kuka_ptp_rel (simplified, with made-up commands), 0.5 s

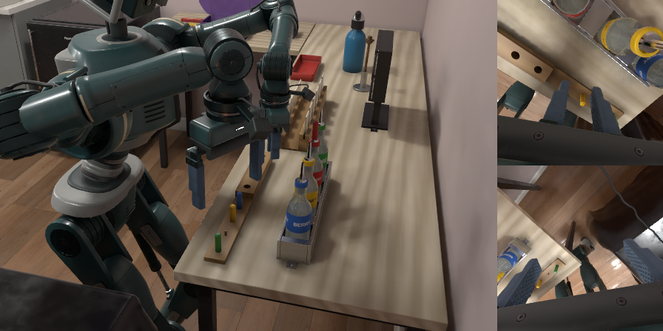R joints 148 64 -126 96 -66 106 -123, 402 -389 344, 0 0 -100, -50 -86 0, 110. L joints 111 22 -103 108 -73 80 -73, 385 36 188, 1 0 -100, 41 -91 0, 29. Torso joints 387. Base. Camera 604 -1051 773, -22 84 -49, 97 26 2

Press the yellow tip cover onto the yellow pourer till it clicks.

R: PTP_REL {A1 0.04, A2 -0.01, A3 0.02, A4 -0.05, A5 0.02, A6 0.05, A7 -0.02}
L: PTP_REL {A1 -5.67, A2 -12.30, A3 -5.37, A4 4.21, A5 -8.76, A6 -9.36, A7 16.54}
